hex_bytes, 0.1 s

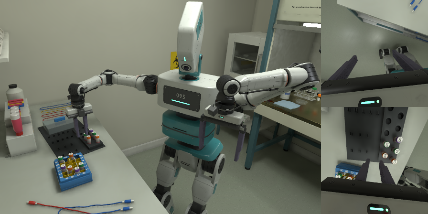R -426 665 1115, 0 100 0, 80 0 60, 34. L 227 501 729, 0 100 0, -83 0 56, 128. Base. Camera 781, 1 41 91, 100 -2 0

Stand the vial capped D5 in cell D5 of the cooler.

8E88D480A7F97FC7D9BB7800800800800800800000800800800
